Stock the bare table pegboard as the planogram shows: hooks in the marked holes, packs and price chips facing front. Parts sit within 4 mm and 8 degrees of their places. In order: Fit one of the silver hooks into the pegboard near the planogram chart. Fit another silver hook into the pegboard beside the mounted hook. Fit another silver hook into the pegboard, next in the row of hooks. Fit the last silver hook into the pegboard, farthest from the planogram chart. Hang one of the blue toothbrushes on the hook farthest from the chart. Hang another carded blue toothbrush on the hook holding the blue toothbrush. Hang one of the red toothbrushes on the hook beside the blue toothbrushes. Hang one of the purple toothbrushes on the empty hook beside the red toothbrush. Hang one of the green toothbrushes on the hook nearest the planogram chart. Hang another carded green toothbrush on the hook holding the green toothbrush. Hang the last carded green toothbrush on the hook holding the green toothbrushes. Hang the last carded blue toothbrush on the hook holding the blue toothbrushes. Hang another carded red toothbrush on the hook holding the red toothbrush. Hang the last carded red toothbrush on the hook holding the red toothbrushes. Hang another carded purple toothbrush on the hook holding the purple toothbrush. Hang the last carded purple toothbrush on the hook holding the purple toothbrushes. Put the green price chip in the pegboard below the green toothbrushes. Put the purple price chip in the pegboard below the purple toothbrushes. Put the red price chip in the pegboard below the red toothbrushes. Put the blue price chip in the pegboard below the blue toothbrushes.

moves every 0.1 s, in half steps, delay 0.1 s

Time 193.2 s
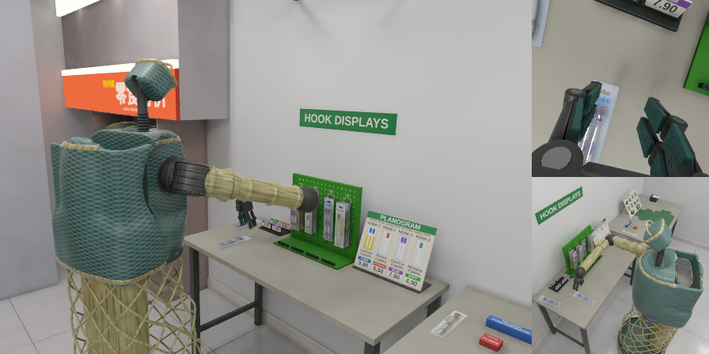C513 R473687763511599509570498428060e541624663

R458542502481498522500
R477524498490498514500
hold
R499502498
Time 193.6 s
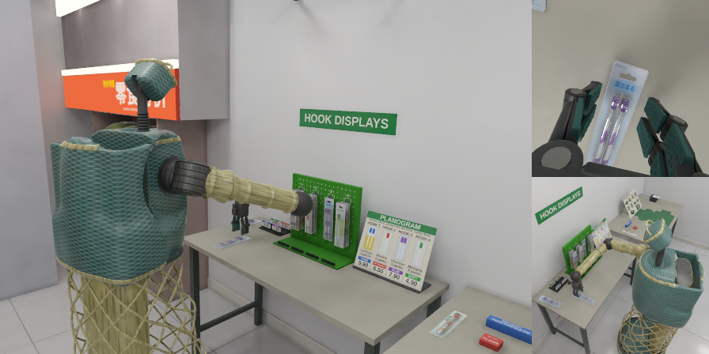C513 R467693763500600500571500429060e538628667

hold
hold
R502498499
hold
R503498498
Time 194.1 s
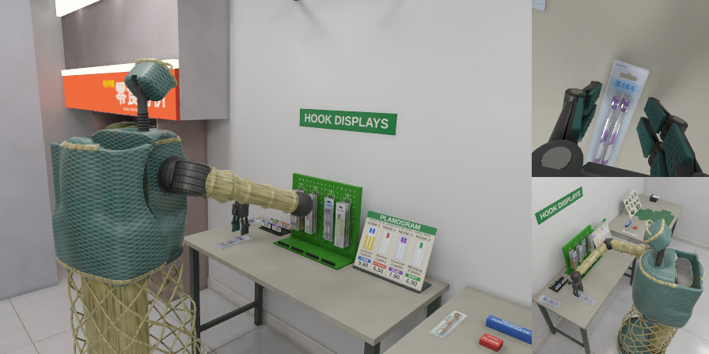C513 R467694763500600500571500429060e538628666

hold
hold
hold
R495512496500502500500
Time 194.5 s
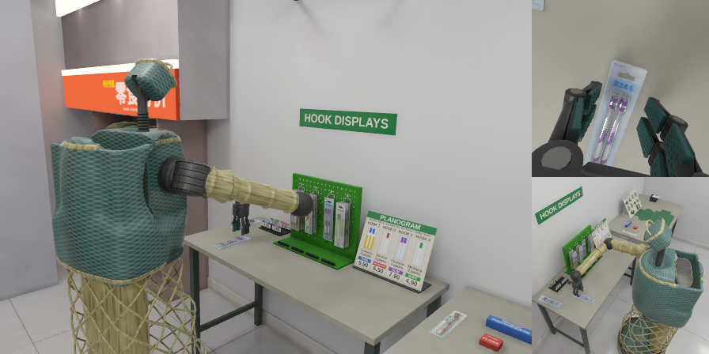C513 R468693762500600500571500429060e538628666

R491524490
R491532490
R493534493500500500485
R495530496
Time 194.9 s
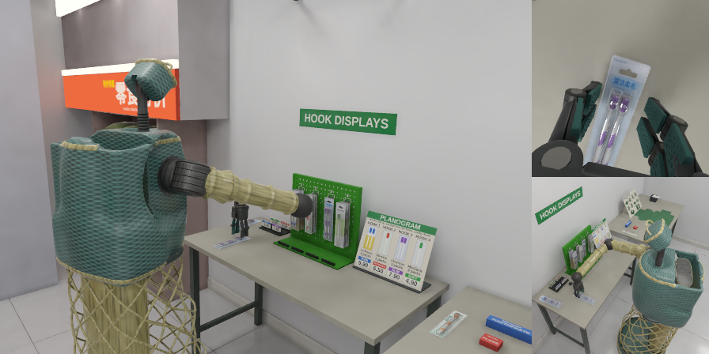C513 R466699761500600500570500429060e538631665

R497520499e496516498
R500510500
hold
hold
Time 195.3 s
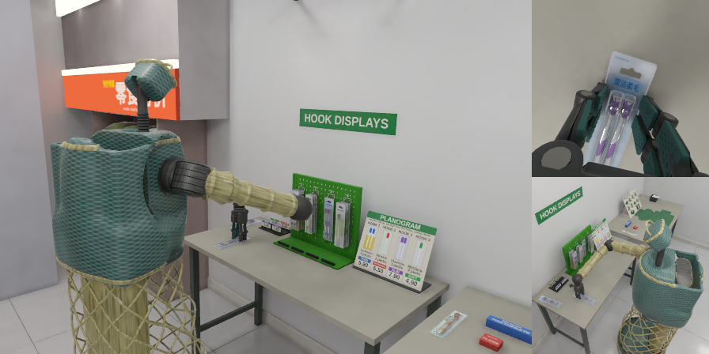C513 R466703760500600500570500429045e537633665

R496500501500500500484
hold
hold
R502498499500500500496
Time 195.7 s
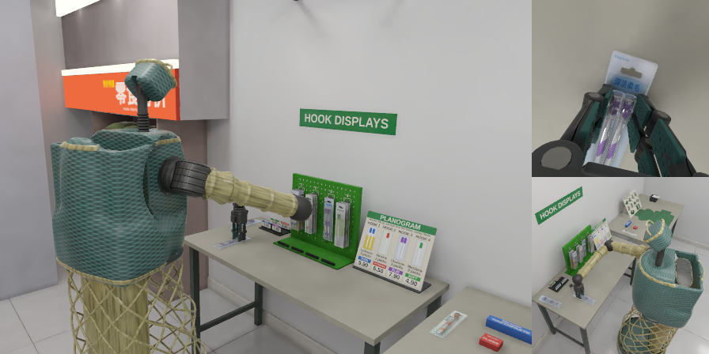C513 R465703760500600500570500429031e537633665

hold
hold
R498500501
hold
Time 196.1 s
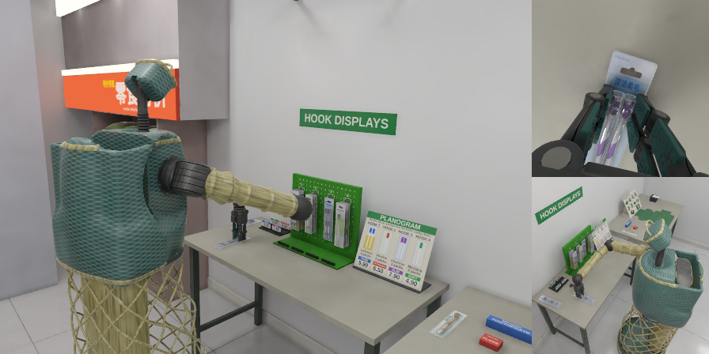C513 R466703760500600500570500429031e537633665

R500500500
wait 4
R498500501
hold
R497500499
hold
hold
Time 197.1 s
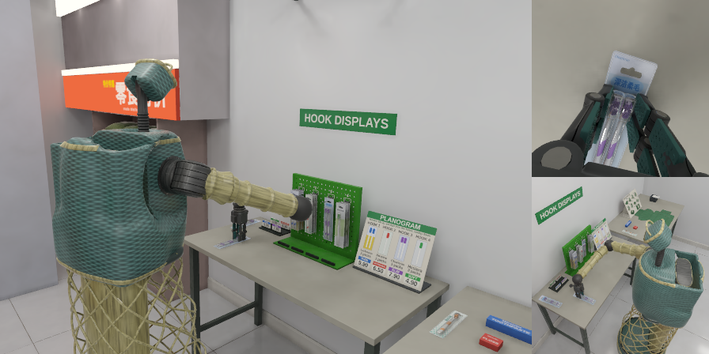C513 R465703761500600500570500429031e537633665

hold
R498490501
R503478501502500499500
R514456500506502494500
R531436496511502488500
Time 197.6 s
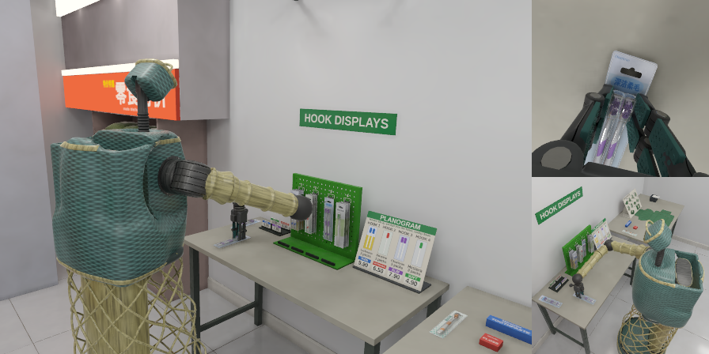C513 R466700760501600501570500429031e539630665

R554422488519500478500e535454462
R576422473528500469500e540454442
R590428459531502464500e547452420
R596438445531502464500e546456407
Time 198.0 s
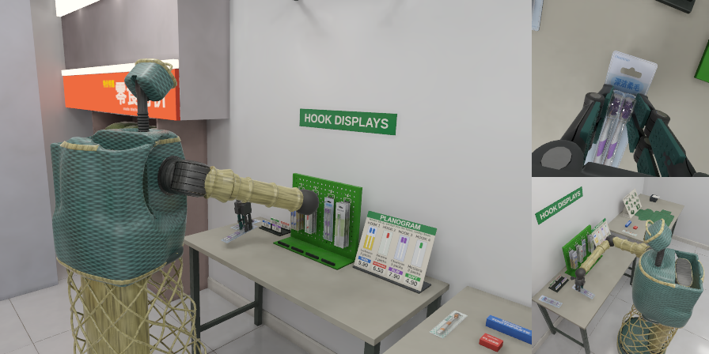C513 R477685758516598515570500428031e545622657

R597444440531500464500e542462394
R598448434531500464500e536470384
R597452430531502464500
R598456427531502464500
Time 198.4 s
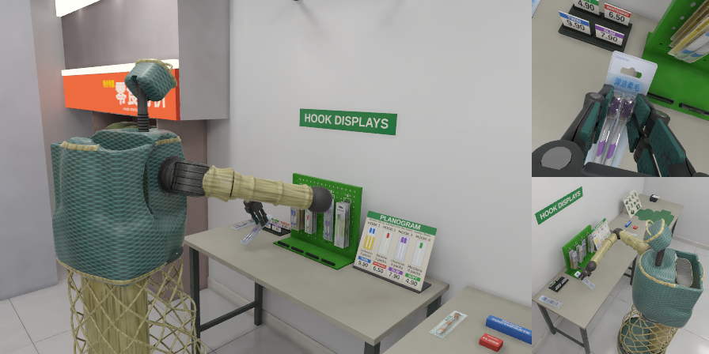C513 R498672745540583537569499428031e554614634

R598458427531502464500
R598458427533502463500e506486361
R597462425533502463500
R598464424533500463500
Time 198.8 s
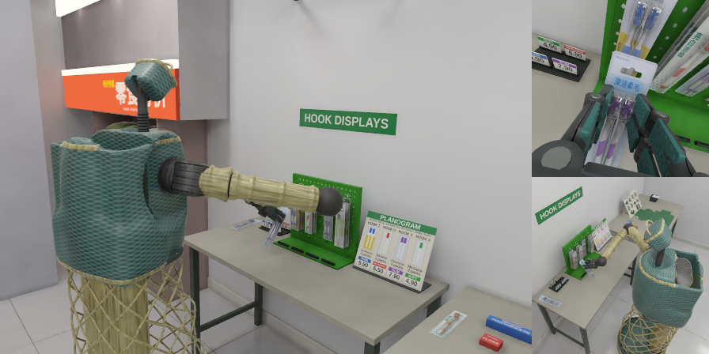C513 R520663729560559554568499426031e558608604

R600464426533500463500
R601464427533500463500
R602468434531500464500
R603472445531500467500
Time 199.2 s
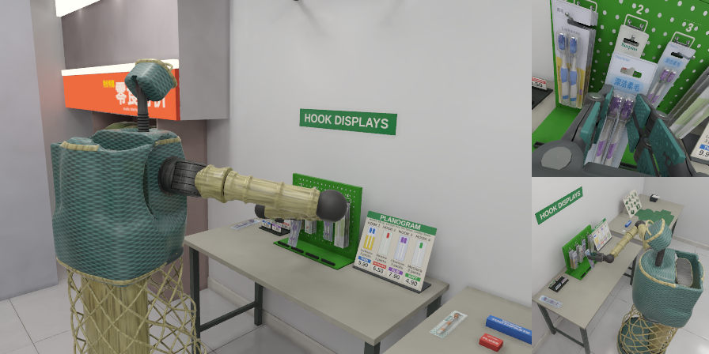C513 R544653711572521566567499426031e553601569

R589482467524502474500
R568490490517502482500
R543494507
R521498510
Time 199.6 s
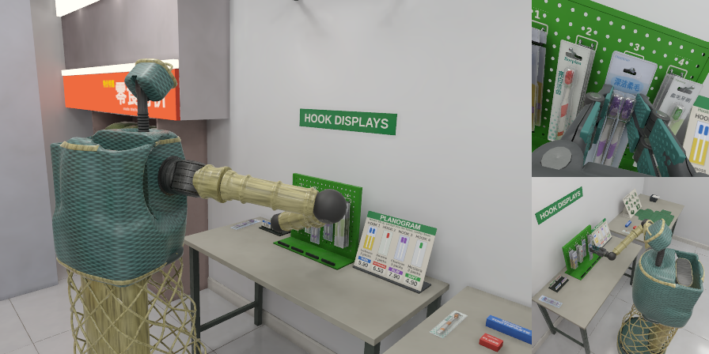C513 R562650705574498567567500426031e551600563

R509498506500500500500
hold
hold
R497500502
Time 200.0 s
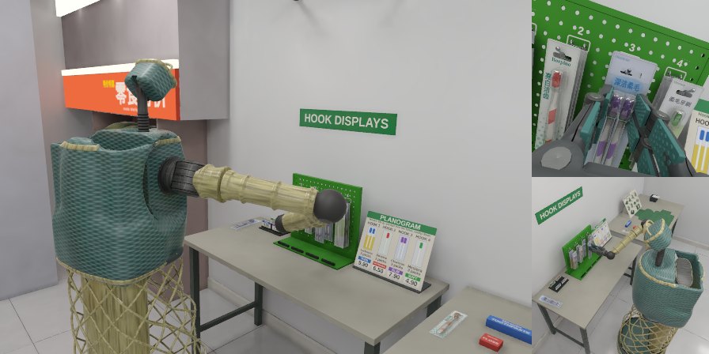C513 R564649706574497567567500426031e551600563

hold
R501498504
R504498507
R507500510
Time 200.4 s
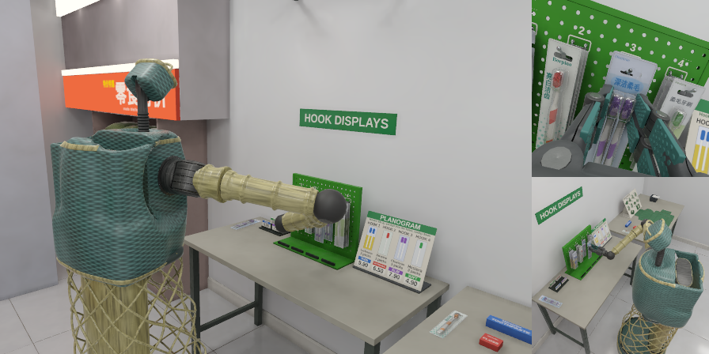C513 R564649706574497567567500426031e551600563

R508502512
R509500510
R509500510
R510502508
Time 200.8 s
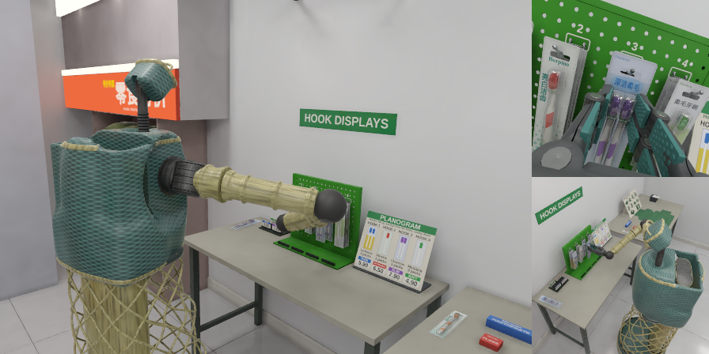C513 R566650709574497567567500426031e552600566

R511504509
R514506514e501512509
R518504519
R516504516
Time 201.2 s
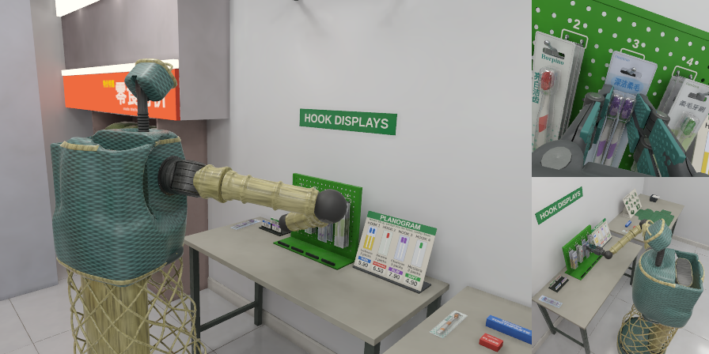C513 R569651711574497567567500426031e552602567

R512498511
R504498507
hold
hold
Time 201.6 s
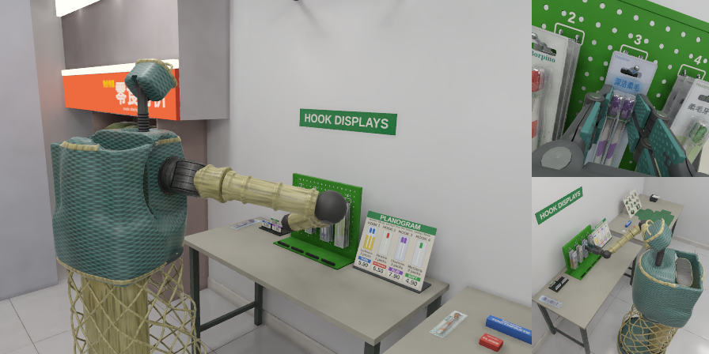C513 R572651714574497567567500426031e553602569

R498500501
R498500501502500499500
R502500503
R505500504502502499500
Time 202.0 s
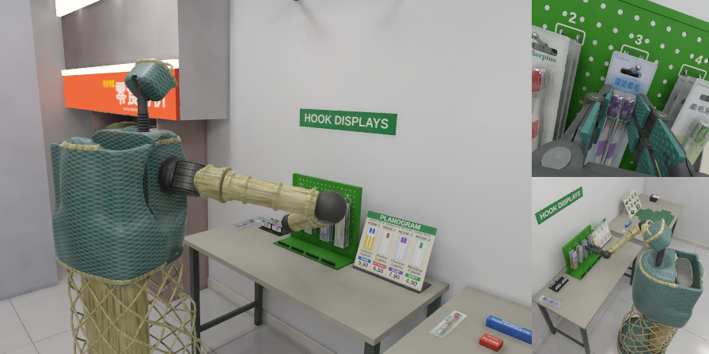C513 R571651714574497567567500426031e553603569

R507500503
R505500504
R502500503502500499500
R498500501502500499520
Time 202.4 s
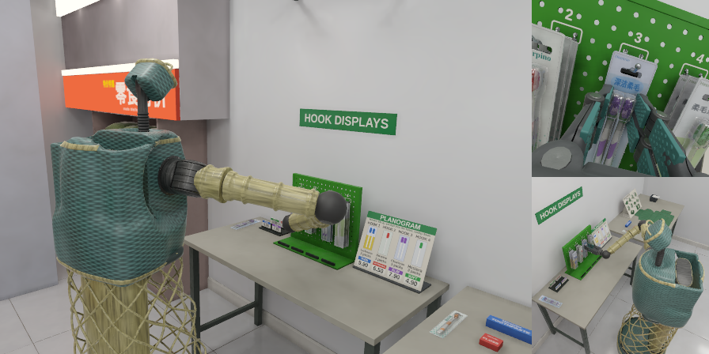C513 R573652715575496566566500425031e553603570

hold
hold
hold
hold
hold
